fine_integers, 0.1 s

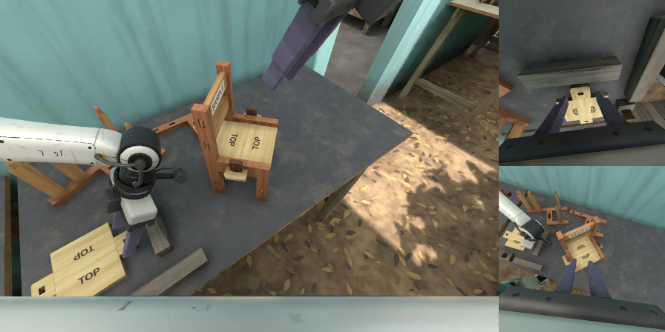R 422 -45 364, 33 32 -89, 70 -72 -1, 28. L 290 292 38, -31 42 -85, -81 -59 0, 68. Base. Head 0 54. Camera 143 0 527, 58 0 -81, 0 -100 0
42225,-4547,36402,-26762,-10822,-6469,2771,29029,29226,3761,-24998,12749,7105,6790,0,0,0,-2,9483

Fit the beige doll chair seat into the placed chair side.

42225,-4547,36403,-26786,-10811,-6446,2771,28787,29643,2078,-25031,12693,7040,6524,-1,-5,1,-13,9475
